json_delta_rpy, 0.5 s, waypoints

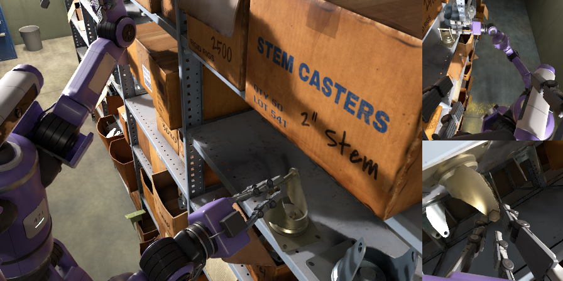R 673 25 120, 52 85 1, -64 39 66, 16. L 195 191 379, 51 -60 -61, -52 -78 34, 128. Camera 723 -506 643, -24 76 -60, 95 30 0

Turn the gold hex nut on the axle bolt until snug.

{"right": {"position": {"x": 1.5, "y": -2.3, "z": -16.1}, "rotation": {"roll": 48.3, "pitch": 51.0, "yaw": 21.9}, "grip": 0.10}, "left": {"position": {"x": -0.5, "y": -0.2, "z": 0.3}}}
